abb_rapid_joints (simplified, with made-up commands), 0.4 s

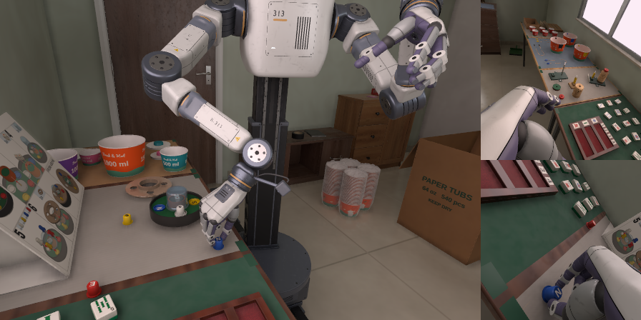R joints 57 32 -97 81 33 -87 117, 530 -257 783, -14 -10 -99, 58 -82 0, 7, tips 15 31 124, 15 61 126, 7 44 67, -10 41 60, -22 41 54. L joints 46 13 -25 105 35 -83 69, 624 17 1184, 11 -73 -67, -98 -19 5, 96, tips 15 12 123, 21 -106 124, 4 -106 125, -13 -107 122, -28 -104 102. Torso joints 800. Base. Camera 1078 -285 1200, -92 13 -36, 13 99 3
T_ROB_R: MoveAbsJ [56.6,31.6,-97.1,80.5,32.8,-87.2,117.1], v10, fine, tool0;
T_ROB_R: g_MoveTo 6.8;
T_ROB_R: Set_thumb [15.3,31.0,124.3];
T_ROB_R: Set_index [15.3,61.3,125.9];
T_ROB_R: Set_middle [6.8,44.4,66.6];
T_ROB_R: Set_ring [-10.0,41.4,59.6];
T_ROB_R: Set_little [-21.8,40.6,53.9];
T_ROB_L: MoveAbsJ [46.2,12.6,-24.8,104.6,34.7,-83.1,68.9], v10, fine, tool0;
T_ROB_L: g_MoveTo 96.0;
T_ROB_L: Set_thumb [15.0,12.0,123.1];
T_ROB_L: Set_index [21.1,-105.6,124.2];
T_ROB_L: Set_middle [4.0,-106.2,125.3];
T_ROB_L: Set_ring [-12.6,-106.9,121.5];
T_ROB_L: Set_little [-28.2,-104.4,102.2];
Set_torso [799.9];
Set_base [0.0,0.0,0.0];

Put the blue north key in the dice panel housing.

T_ROB_R: MoveAbsJ [68.0,29.6,-114.1,81.8,43.8,-81.7,124.8], v200, fine, tool0;
T_ROB_R: g_MoveTo 0.0;
T_ROB_R: Set_thumb [15.9,36.4,123.1];
T_ROB_R: Set_index [15.7,55.6,124.5];
T_ROB_R: Set_middle [6.7,44.5,66.6];
T_ROB_R: Set_ring [-10.0,41.5,59.5];
T_ROB_R: Set_little [-21.5,40.6,53.8];
Set_base [-0.1,0.0,0.0];
